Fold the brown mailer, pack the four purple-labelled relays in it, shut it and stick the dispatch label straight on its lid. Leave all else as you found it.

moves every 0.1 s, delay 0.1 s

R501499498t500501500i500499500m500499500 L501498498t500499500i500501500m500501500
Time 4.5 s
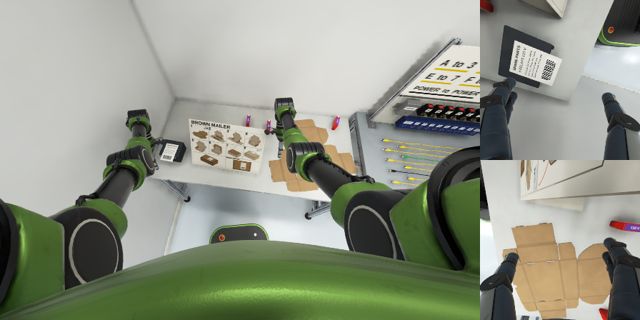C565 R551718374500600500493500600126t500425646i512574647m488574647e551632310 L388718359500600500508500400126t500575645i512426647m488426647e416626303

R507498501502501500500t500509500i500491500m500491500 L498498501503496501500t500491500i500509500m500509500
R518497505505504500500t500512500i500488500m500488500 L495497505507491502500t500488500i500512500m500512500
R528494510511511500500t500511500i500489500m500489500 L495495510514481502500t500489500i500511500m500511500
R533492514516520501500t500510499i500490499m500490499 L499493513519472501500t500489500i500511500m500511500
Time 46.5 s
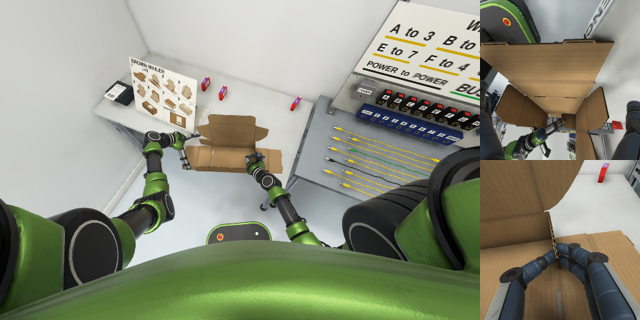C565 R520715356511554584599500487000t500488643i512501644m488502647e558653232 L439717363560579488520500598126t500602627i512399629m488398629e430648274

L498492488500496500500
L497493485500495500500
R498504499 L497497486500495500500
hold
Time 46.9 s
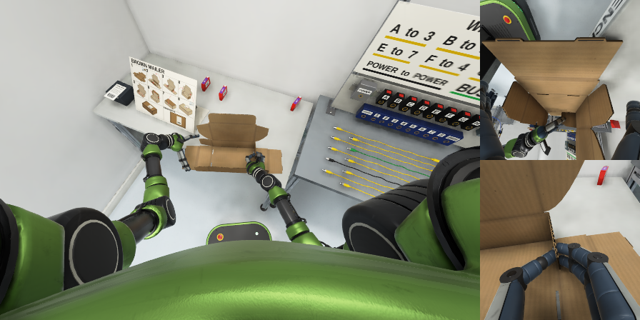C565 R521715356512552585599499487000t500488643i512502644m488502647e559653231 L438715359561579490516500599126t500602627i512399629m488398629e431650269

hold
hold
hold
L510500500t500491507i500510506m500510506
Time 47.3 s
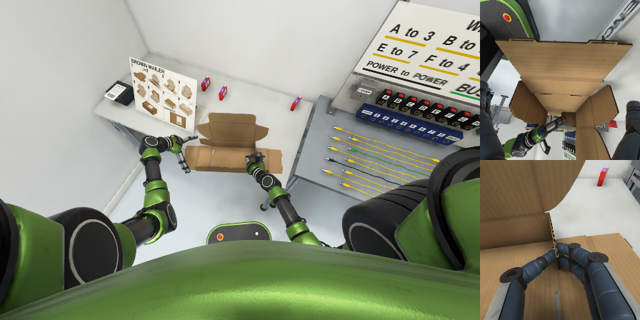C565 R521715356512552585599499487000t500488643i512502644m488502647e559653232 L438715358561579492513500599126t500602627i512399629m488398629e432651267

L519501499t500487509i500513508m500514508
L524501498t500488509i500513509m500512507
L522501499t500495504i500511508m500510506
L515500499t500506495i500513508m500513508
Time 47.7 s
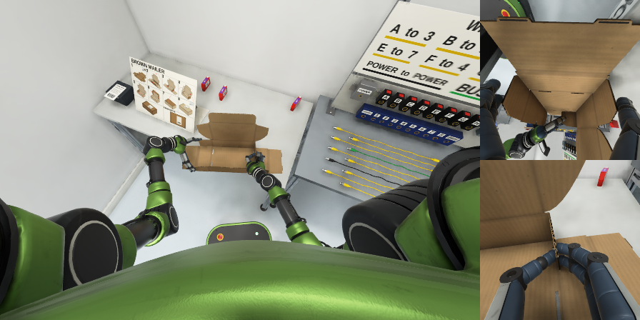C565 R521715356512552585599499487000t500488643i512502644m488502647e559653232 L443715357561579492513500599126t500591636i512411637m488410636e434652265

L509499500t500508494i500514508m500512508
Li500514506m500505504
L502498500i500512503m500496497
L502498500i500510501
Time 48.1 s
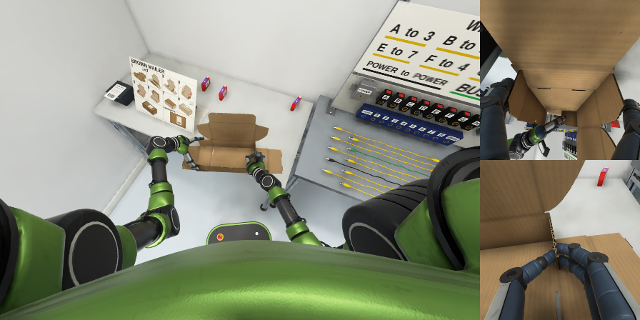C565 R521715356512552585599499487000t500488643i512502644m488502647e559653232 L446715357561579492513500599126t500598630i512426646m488419643e435652264

L502498500t500496503i500505502m500507503
L502498501t500486509i500512505m500518508
L501498501t500476513i500521506m500527510
L501498500t500477511i500525505m500525507
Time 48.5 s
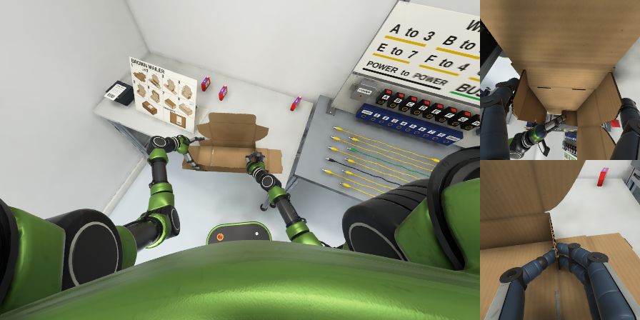C565 R521715356512552585599499487000t500488643i512502644m488502647e559653232 L446714357561579492513500599126t500591635i512434648m488427646e435652264

L502498500t500476509i500526500m500524505
L502498500t500474508i500527494m500527499
L502498500t500474508m500525497
L502498500t500473505i500520493m500528493
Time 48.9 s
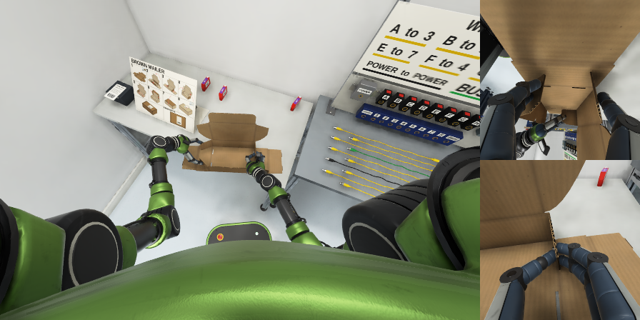C565 R521715356512552585599499487000t500488643i512502644m488502647e559653232 L446713357561579492513500599085t500563647i512467648m488455651e435652264

L502498500t500472498i500516495m500522494
Lt500475494i500515495m500517495
L502499500t500484493i500509498m500508498
L503499500t500481492i500518498m500514500
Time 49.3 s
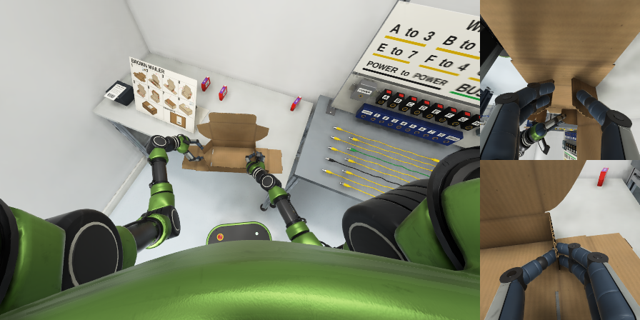C565 R521715356512552585599499487000t500488643i512502644m488502647e559653232 L447713357561579492513500599032t500532647i512486642m488479644e435652263

Lt500493497i500511502m500508502
L503499500t500504501i500503503m500505501
L503500500t500517503i500469505m500476501
L503500500t500516503i500464503
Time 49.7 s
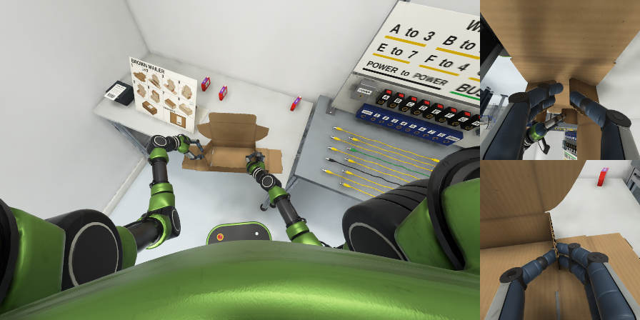C565 R521715356512552585599499487000t500488643i512502644m488502647e559653232 L447712357561579492513500599018t500526643i512495644m488486646e435652263

L503500500
L503500500t500494500i500507500m500513499
L504500500t500492500i500530499m500525499
L504500500m500524499
